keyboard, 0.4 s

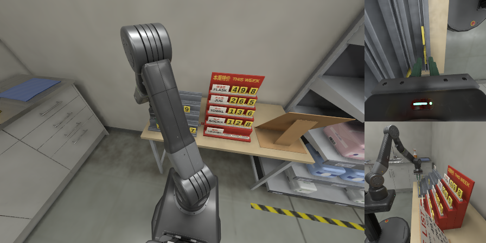R -161 604 572, 0 100 0, -17 0 -98, 18. Base. Camera 702, 0 73 69, 100 0 0

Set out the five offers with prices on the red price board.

> d1 f30 x18
